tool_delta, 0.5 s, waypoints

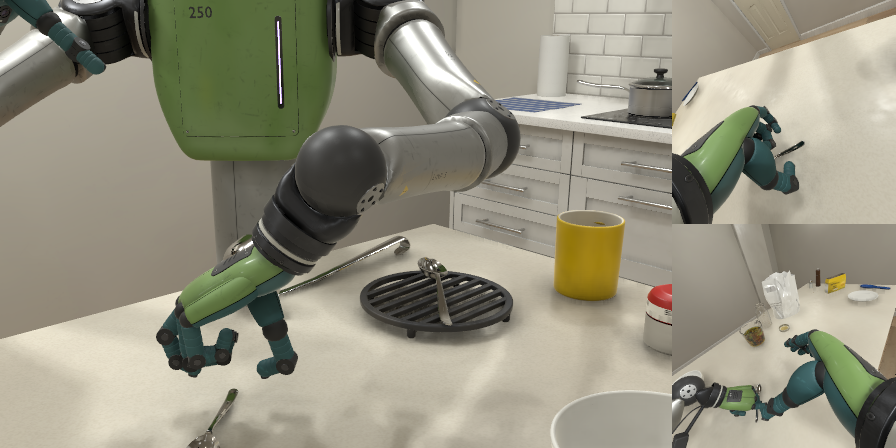R -259 45 666, 64 66 -40, -49 -5 -87, 96, tips 15 -12 123, 21 106 124, 4 106 125, -13 107 122, -28 104 102. L -101 321 608, 0 100 0, 100 0 -7, 32, tips 16 -14 108, 16 -80 109, 6 -43 74, -10 -40 66, -22 -39 59. Camera 349, 0 28 96, 100 1 0

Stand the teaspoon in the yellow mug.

R500500500 L500500507500499500491t501492498i500507498m500500500r500500500l500500500
